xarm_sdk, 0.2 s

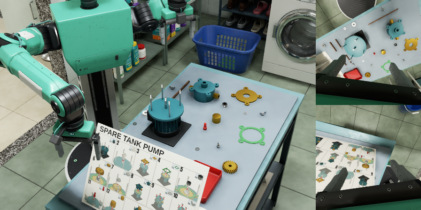R 772 -227 290, -1 -1 -100, -49 -87 1, 108. L 435 252 417, 0 0 -100, 0 100 0, 110. Base. Camera 1650 -279 1123, -74 27 -61, 37 93 -4
right.set_servo_cartesian([772.2, -226.6, 289.5, 179.4, 0.3, -29.4])
right.set_gripper_position(838)
left.set_servo_cartesian([435.0, 251.5, 416.6, -180.0, -0.1, -180.0])
left.set_gripper_position(850)
base.move(0.0, 0.0, 0.0)

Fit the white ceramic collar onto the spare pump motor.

right.set_servo_cartesian([748.9, -210.0, 302.2, 179.4, 0.4, -19.7])
right.set_gripper_position(576)
left.set_servo_cartesian([449.0, 278.2, 395.1, -180.0, -0.1, -179.9])
base.move(-0.1, 0.0, 0.0)
